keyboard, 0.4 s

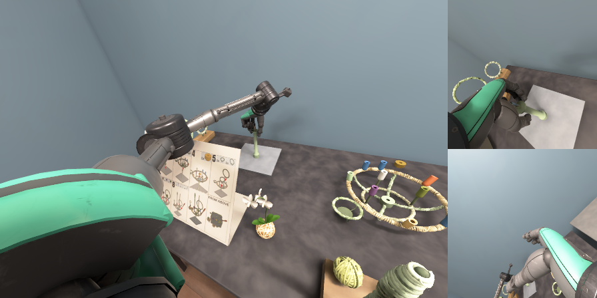R 432 -12 0, -58 -4 82, 81 5 58, 96, tips 15 -12 123, 21 106 124, 4 106 125, -13 107 122, -28 104 102. L 86 368 624, 1 100 0, 43 0 -90, 30, tips 15 -24 124, 23 -69 125, 7 -69 125, -10 -40 64, -22 -39 59. Base. Head 48 28. Camera 522, -9 57 81, 99 15 0

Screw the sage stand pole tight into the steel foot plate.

L> x3 thumb 0 -2 0 index 0 4 0 middle 0 4 0 ring 0 0 1
